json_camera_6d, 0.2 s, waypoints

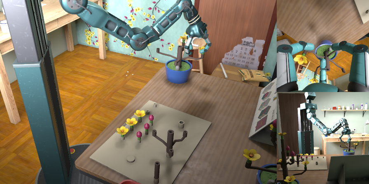R 278 -201 1408, 1 83 56, -97 -12 20, 53, tips 0 -35 140, 30 17 140, -30 17 140. Base. Camera 824, 0 -83 -55
{"arm": {"position": [0.278, -0.201, 1.408], "rotation": [-0.232, 0.544, -0.807, -0.973, -0.124, 0.196], "gripper": 0.053, "thumb": [0.000, -0.035, 0.140], "index": [0.030, 0.017, 0.140], "middle": [-0.030, 0.017, 0.140]}, "base": [0.000, 0.000, 0.000]}

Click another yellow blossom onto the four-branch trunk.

{"arm": {"position": [0.244, -0.162, 1.384], "rotation": [-0.389, 0.506, -0.770, -0.921, -0.216, 0.324], "gripper": 0.053, "thumb": [0.000, -0.035, 0.140], "index": [0.030, 0.018, 0.140], "middle": [-0.030, 0.017, 0.140]}, "base": [0.000, 0.000, 0.000]}
